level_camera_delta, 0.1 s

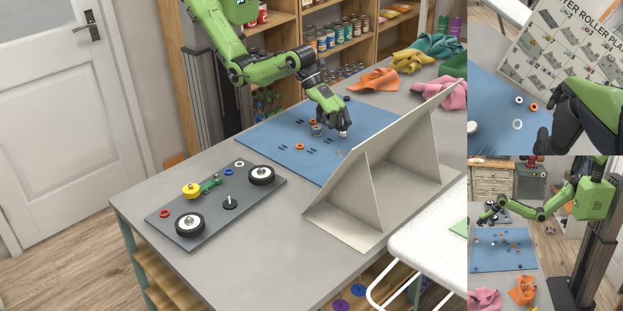R 207 662 1115, 0 100 0, 62 0 -79, 21, tips 16 21 107, 17 72 108, 6 43 74, -10 40 66. Base. Camera 760, -6 54 84, 99 12 0

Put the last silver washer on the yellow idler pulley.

R502500501500500500501t500500500i500500500m500500500r500500500
